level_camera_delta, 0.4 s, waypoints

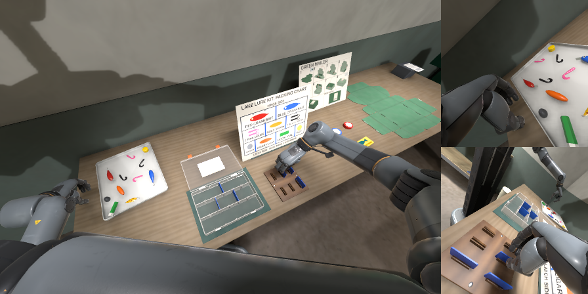R 300 667 355, 0 100 0, -91 0 -41, 13, tips 17 32 123, 25 62 125, 6 61 125, -13 41 67. L -545 632 218, -2 100 4, 40 4 -91, 34, tips 17 -21 123, 26 -72 124, 6 -72 124, -13 -40 66. Base. Head 6 54. Camera 729, 0 81 58, 100 0 0

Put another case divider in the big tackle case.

R500516500500500500501t500500500i500499500m500501500r500500500 L500500501500500500499t500500500i500500500m500500501r500500500 B500500500
